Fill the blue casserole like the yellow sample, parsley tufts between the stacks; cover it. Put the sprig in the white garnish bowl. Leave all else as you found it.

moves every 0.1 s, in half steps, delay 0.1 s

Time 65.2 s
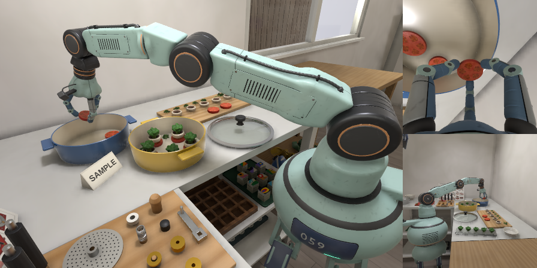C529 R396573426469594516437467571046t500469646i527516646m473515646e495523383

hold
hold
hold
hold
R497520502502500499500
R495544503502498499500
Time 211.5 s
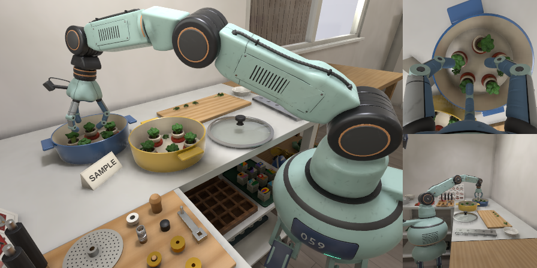C529 R401573408472596493514512598065t500459644i534520644m464520644e499511377

R466506521511498510500t500499501
R483506510
R493504504t500499500
hold
hold
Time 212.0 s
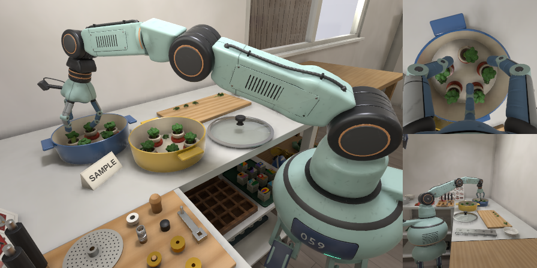C529 R394574412466594499512506599072t500457646i538522646m462522646e496519380

hold
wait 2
R498516501503496498500
R498532504504492495500
R497546502504492495500
R497550502
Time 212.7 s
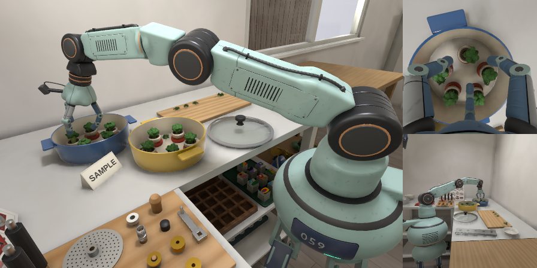C529 R394578412468595499509504600072t500456646i538522646m462522646e495522380

R498542501
R500528500
R502514496
R502504492
R503500489
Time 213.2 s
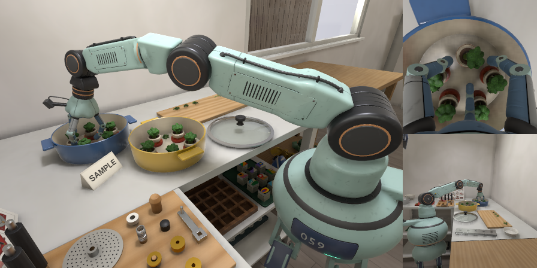C529 R394587412468595500507503600072t500456646i538522646m462522646e494524380

R503500489
R504500491499500498500
R504498491
R501500490
R501500490i499499500
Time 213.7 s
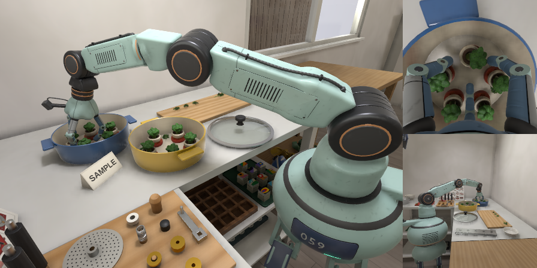C529 R395587410469595499507503600072t500456646i539522646m462522646e495520378

hold
hold
R499500503
R500500504
R500500504
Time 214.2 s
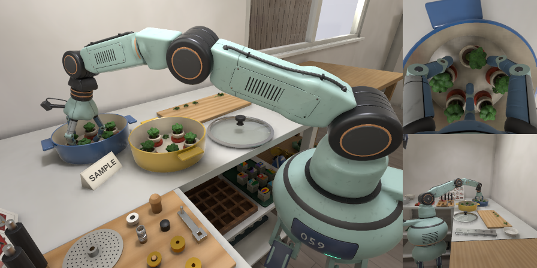C529 R395587408469595499507503600072t500456646i538522646m462522646e495520377

R499500503
hold
hold
hold
R492504498506500501500t500497500i503502500m497501500
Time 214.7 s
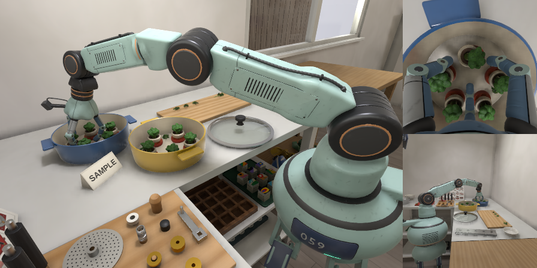C529 R395587409469595499507503600071t500456646i538522646m462522646e495520377

R485508498511502503500
R482510497514502503500
R485508498514502503500
R490504499
R496502500
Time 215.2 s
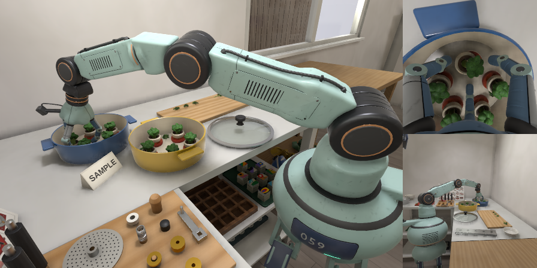C529 R391589409467594509509493599077t500454646i540523646m459523646e493522374

R499500506
R499500510
R499500510
R499502510
R499500510
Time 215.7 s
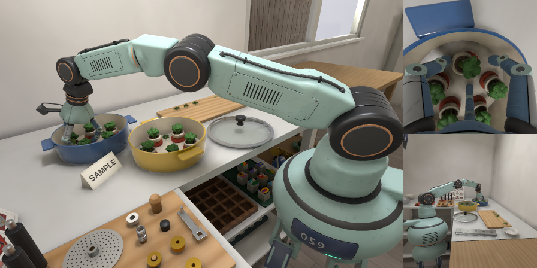C529 R390589411467594509509493599077t500453646i541523646m459523646e493523375

R499500510
R499500510
R499500510
hold
hold
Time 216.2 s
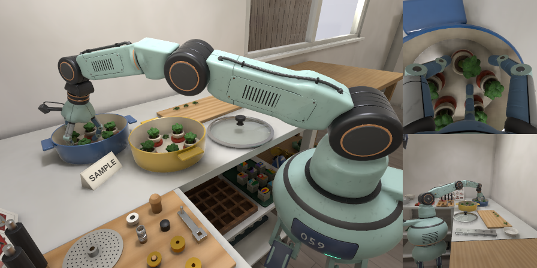C529 R390589413467594509508493599077t500453646i541523646m459523646e493526377

R501500497
R501500494
R500500496
R501500497
hold
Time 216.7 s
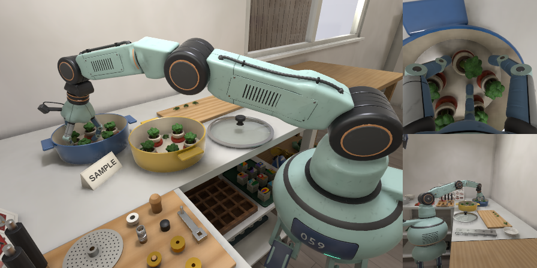C529 R390589412467594509509493599077t500453646i541523646m459523646e493525377

R499500498
hold
hold
R507500500496500498500
R513502499493498493500m501500500
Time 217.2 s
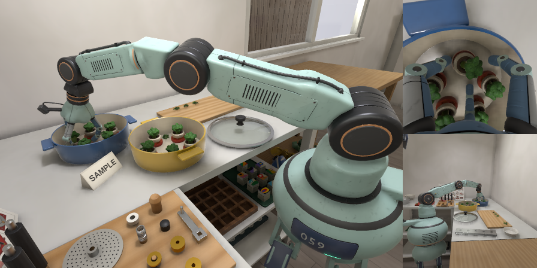C529 R390589412467594509508494599077t500453646i541523646m459523646e493525377

R514502501490498492500t500507499i491495499m509495499
R514504503490500492500t500503500i498499500m502499500
R509502504t500512499i486492498m514492498
Rt500499501i502501501m498502501
R502500499m497502501
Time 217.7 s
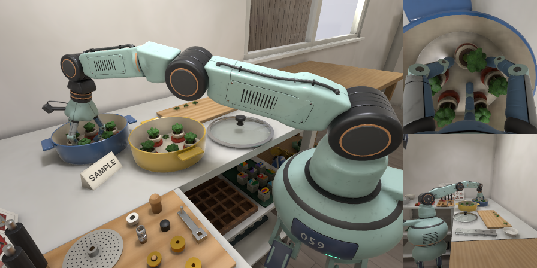C529 R394590413473596503508499600058t500462646i532518646m469518646e492530380

Rt500497497i504502497m496502497
Rt500504499i495497498m505497498
Rt500501497i499500497m501500497
Rt500508498i490494497m510495497
Rt500498499i502501500m497501500
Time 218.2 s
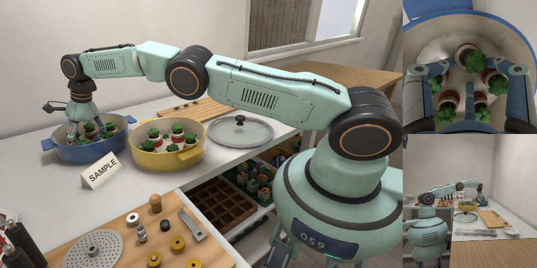C529 R394590412473596503508499600060t500461644i532519643m468519643e492529380

R500502500i503502500m497502500
R500504500t500496500
hold
R500502500
Rm499500500
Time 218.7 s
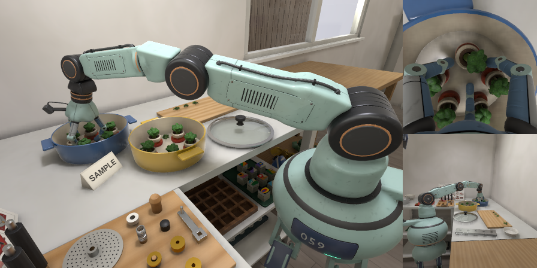C529 R394590412473596503508499600065t500459643i535521643m465521643e492529380

hold
hold
R501498497
R501494494
R502492492
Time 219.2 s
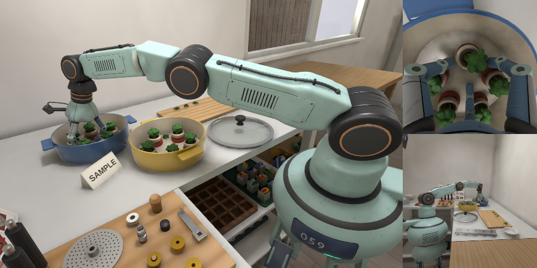C529 R394590412473596503508499600066t500459643i535521643m465520643e492529380

R502492492
R500494493
R500494493
R501492494
R501492494
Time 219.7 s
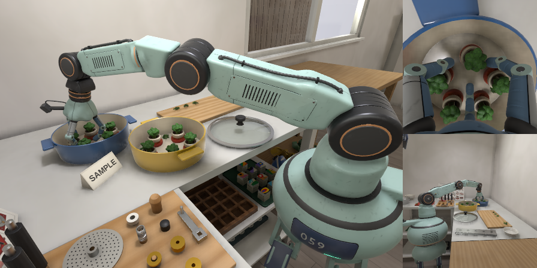C529 R394588410472596503508499600066t500459643i535521643m465520643e493526378

R501496494
R501496494
hold
hold
R499500503
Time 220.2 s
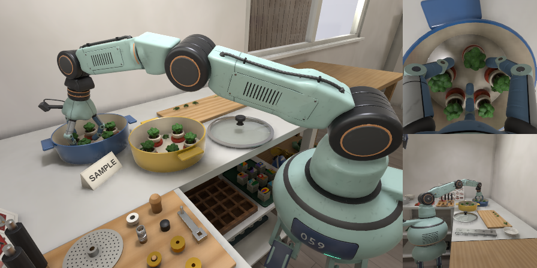C529 R395587409472596503508499600066t500459643i535521643m465520643e493523377

R499500506
R499500506
hold
R499502503
hold
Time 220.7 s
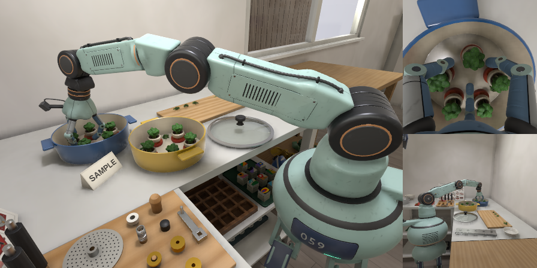C529 R394587410473596503508499600066t500459643i535521643m465520643e493525378

hold
hold
R501498502
R499492503
R500476504501500502500
R506458506502500503500
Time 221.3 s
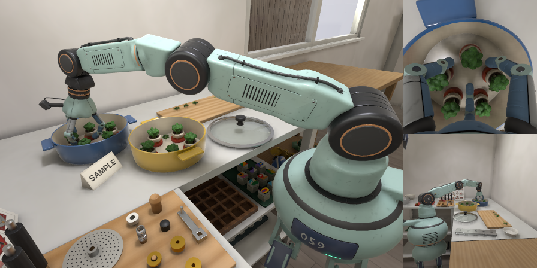C529 R394586411472596503508499600066t500459643i535521643m465520643e493526378

R525442522501500502500
R547438542498502497500t500502497i495497493m505497493
R565456561498502492500t500508493i490494489m510494489
R576478571498500489500t500512490i490494491m510494491
R580494573498502489500t500510492i492495495m508496495
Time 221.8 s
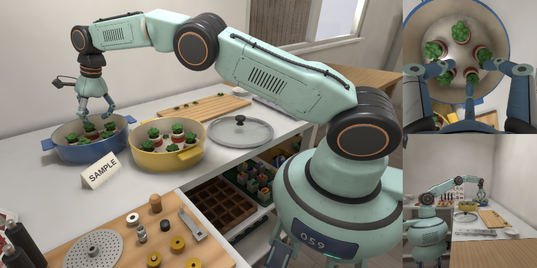C529 R406573421474597503508500600051t500465639i528516636m472516635e499513381

R581498575498502492500i498499499m502499499
R580500573498502492500t500502499i498498499m502499499
R579500571499502491500t500500501i498499499m502499499
R581500575499502491500t500497503i492495496m508495496
R580500573499502491500t500497502i499500500m501499500
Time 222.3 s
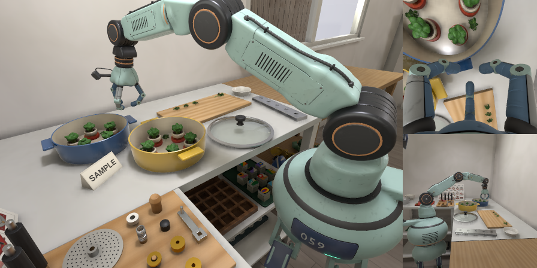C529 R428572442482598501510501599038t500472633i523513632m477513632e508503389

R580500573499502491500t500502499
R578500574500502493500m497502502
R578502574500502493500
R581502575499502491500
R579500571499502491500
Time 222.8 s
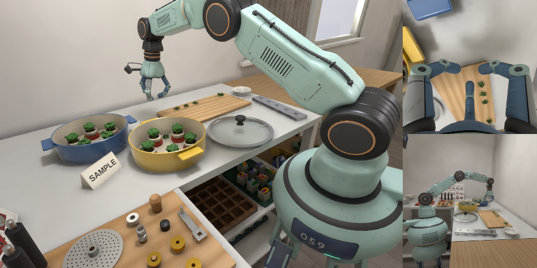C529 R452572465489599500512501599036t500473633i522513633m478513633e518501401

R580500573499502491500
R580500573500504493500
R581504575500504493500
R576510571500502493500
R577518572500502493500
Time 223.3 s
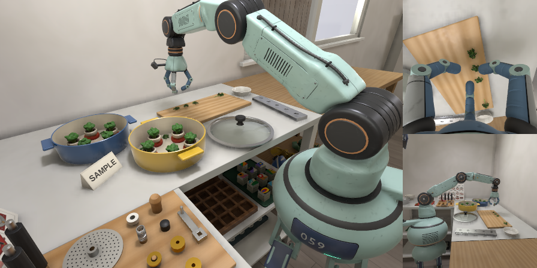C529 R474573485496600500515501599036t500473633i522513633m478513633e526505413

R570532565
R559544555500500496500
R541548536
R518542517501500497500
R505524504
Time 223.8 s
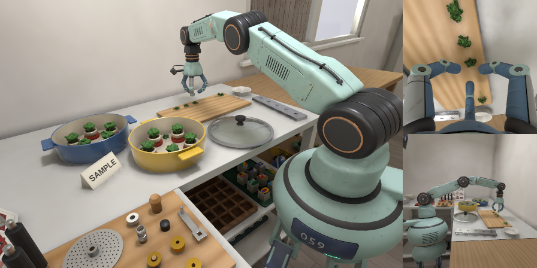C529 R488584498499600499515501599036t500473633i522513633m478513633e530514422

R500510500
hold
hold
hold
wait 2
R500512500502502499500
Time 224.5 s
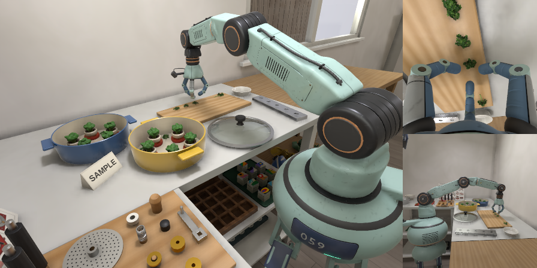C529 R488585498500600500515500599036t500473633i522513633m478513633e530514422

R499526498
R499536498
R500538500
R500532500
R500520500t500506500i496497500m504497500
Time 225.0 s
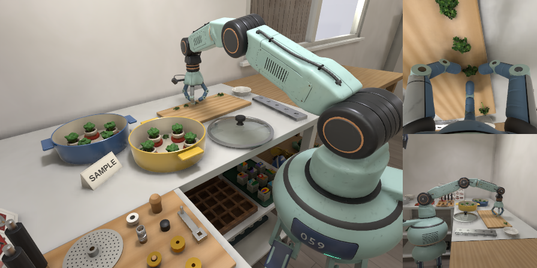C529 R488593498500600500516500599036t500473633i522513633m478513633e529515422

R500510500
R500506500t500505500i496497500m504497500
Rt500503500i496498500m504498500
Rt500502500i496498500m504498500
Rt500503500i498499500m500501500
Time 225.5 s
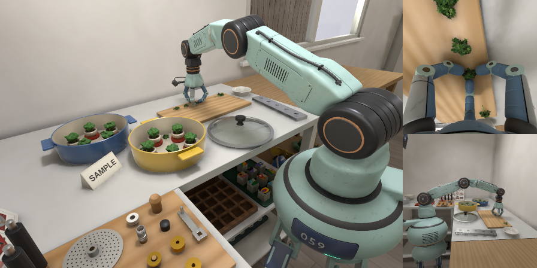C529 R488595497500600500516500599024t500480632i517510633m482510633e529516422

Rt500499500i498499499m502499499
Rt500501498i496498497m505498497
Rm505497497
Rt500502499i495498498m506497498
Rm505497499
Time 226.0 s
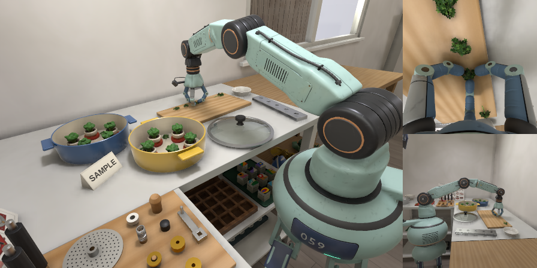C529 R488595497500600500516499599023t500480631i516509631m483510631e529516422

R500500500
R497484499500502500500
R493462497499504503500
R479434485500506504500
R462422469502510508500
R439432453504512510500i497499499m504497497
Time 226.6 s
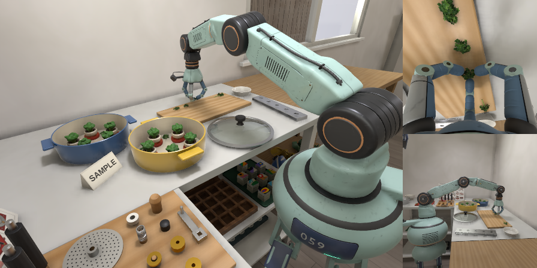C529 R486587496498600501519500598023t500480632i516509632m483510633e529512421

R426454444501512509500i498499499m503497497
R417474441500514512500
R415486437502514511500t500502500
R413494434501516513500
R414500436501516513500
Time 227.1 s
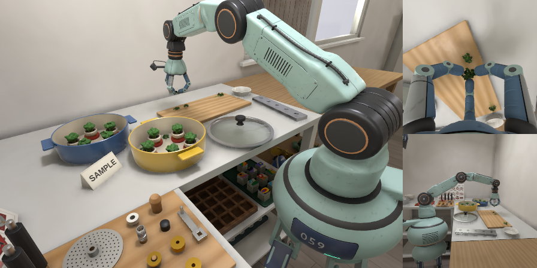C529 R465575481489599504531500595023t500479632i516509632m483509632e523503409

R415500437501516513500
R412500437499516514500
R411500435500518516500
R414500436500518516500t500502499m503497498
R414500436499516514500
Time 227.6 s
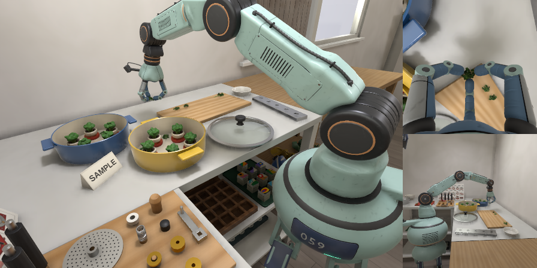C529 R441575463477597507546504589023t500479633i516509632m483509632e516500397

R414500436498516515500t500503498m504496497
R411500435498516515500
R415500437498514515500i497499498
R414502436498514515500
R414500436498514513500
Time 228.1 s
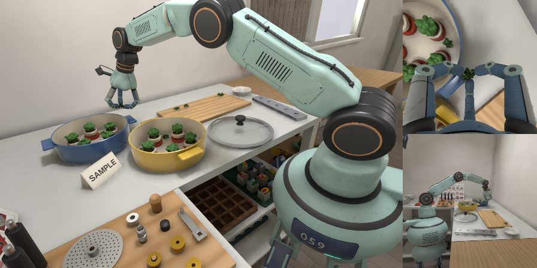C529 R417575445466594510558512581023t500480632i516509632m483509632e508503388

R413500434498512513500i497499499
R412502437498512513500
R416502439497510511500
R424502445497508511500
R443502457498506508500
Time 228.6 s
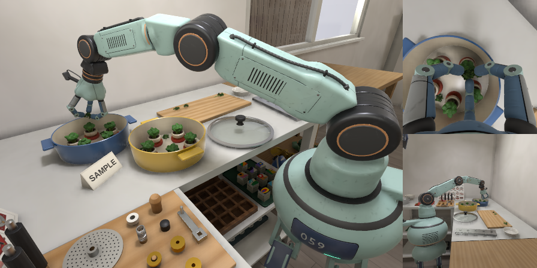C529 R393575427458590513566520573023t500480632i516509632m483509632e498516382

R465504474499504506500
R484504489
R493502497
R498502501
hold
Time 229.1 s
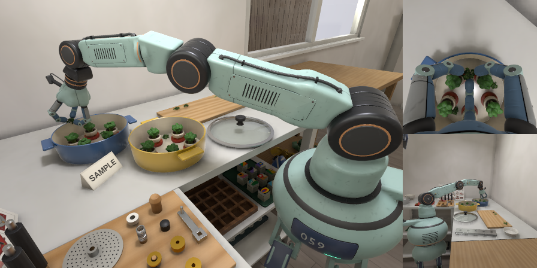C529 R384576420454588514567524570023t500480632i516509632m483509632e493526381

hold
hold
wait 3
R501520497500500496500
R501544494499498494500
R501564497499498494500i498499499
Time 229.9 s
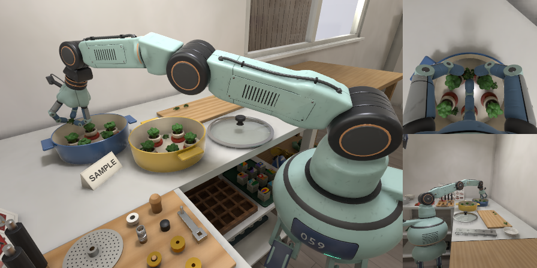C529 R384578420455588513567523570023t500480632i516509632m483509632e493528381

R502566499
R500556500
R499534498t500502499i499499499m503497498
R500520500t500501500m501499500
R500508500t500499500i501501500m499501500
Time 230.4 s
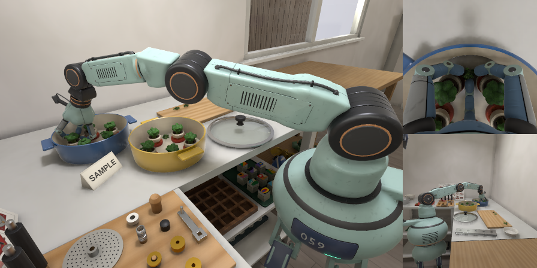C529 R384593420458590513567522571023t500479632i516509632m483509632e492532380

Rt500497500i503502500m497502500
hold
hold
Rm498501501
R500496500
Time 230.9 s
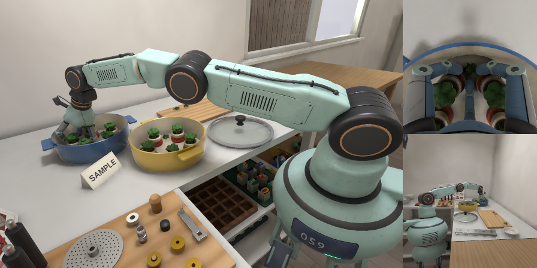C529 R384594420458590513567522571028t500476632i519510633m481510632e492532380

R500478500501498502500m498501501
R501454502504494502500i501501500
R510426508508486502500m500501500
R522408517514480501500t500498500i503503500m498502500
R542414530515474493500i503502500
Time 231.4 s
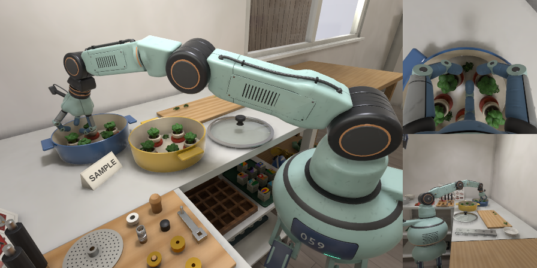C529 R386581421455588513561519577031t500476632i520511633m480512633e493526380

R558434542511472484500
R566462551508470479500
R570484553505470478500
R573496554505468478500
R573500554505468478500
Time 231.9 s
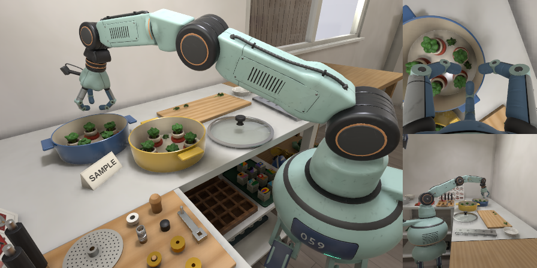C529 R403569434466593510539504592036t500474632i522513633m478513633e500514385

R570500553505468481500
R569500552505466485500
R572500552505466485500
R572500552505466485500
R571502555505464485500
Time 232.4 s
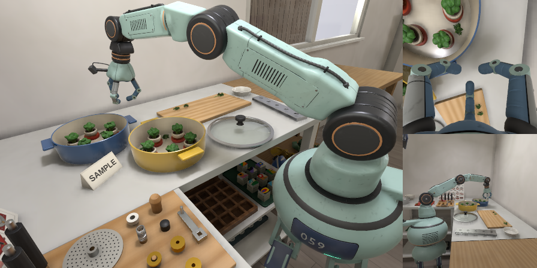C529 R422569448478597506508495600036t500474632i522513633m478513633e506510393

R571500555505464485500
R573500554503464486500
R573500554502464487500
R577502556502466487500
R578506558502466487500
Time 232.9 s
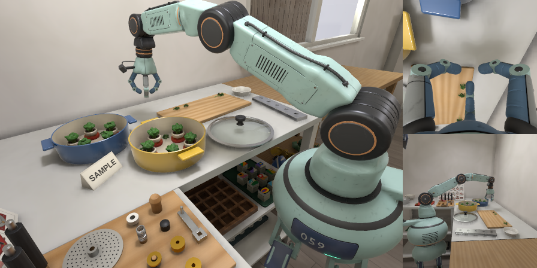C529 R445569465489599503469494595036t500474632i522513633m478513633e514507403

R579514560500464488500
R581526560500466488500
R574544556500468488500
R560558545498472489500
R536558527498480492500
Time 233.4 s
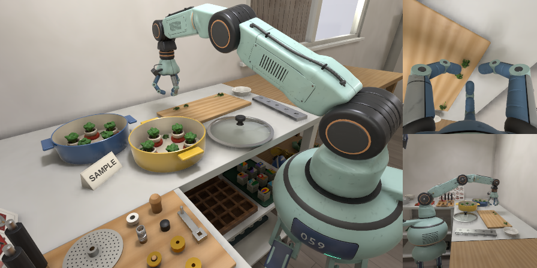C529 R464577479498600500443498582036t500474632i522513633m478513633e520509410

R517548513500488496500
R505528504501494497500
R500510500
hold
hold
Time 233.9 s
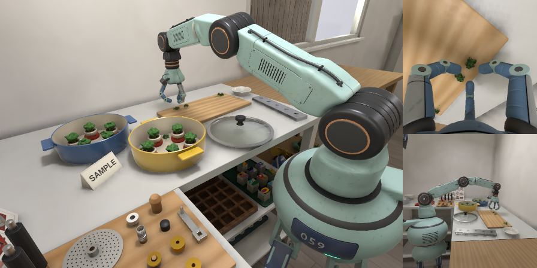C529 R468585482501600500436501577036t500474632i522513633m478513633e520514414

hold
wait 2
R499512498501500502500
R499526498501498502500
R499536498
R498538501
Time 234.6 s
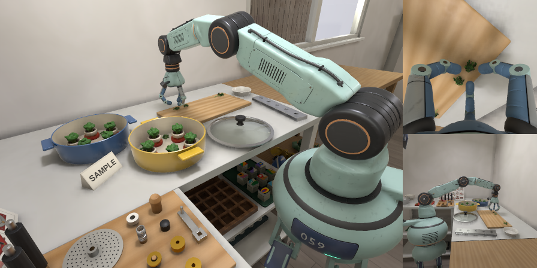C529 R467590482500600500436500577036t500474632i522513633m478513633e519514413

R498532501
R500520500t500506500i496498500m504497500
R500510500
R500506500i496498500m504497500
Rt500503500i496498500m504498500
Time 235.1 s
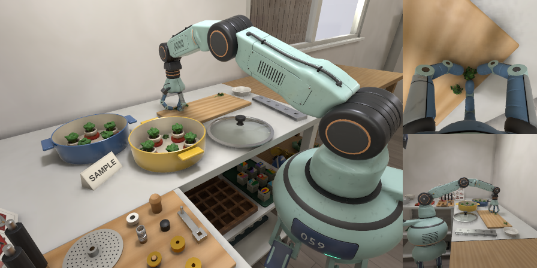C529 R467595482500600500436500577027t500480632i519511632m481511632e519515414

Ri496498500m504498500
Rt500497500i500500501m500501500
Rt500499499i498499498m503499498
Rt500501498i496498497m504498497
Rt500502499
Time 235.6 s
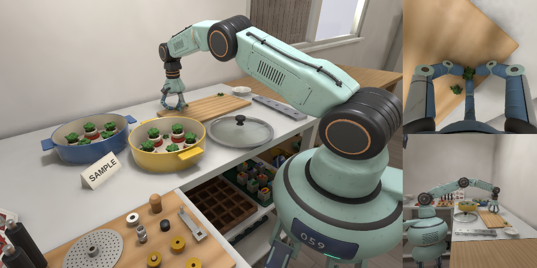C529 R467595482500600500436500577025t500479631i517510632m483510632e519515414

Rm504498499
Rt500502500i497498499
R500500500
R500484500498500501500
R498462497499502503500
R487436482498502504500i498499500m502498499
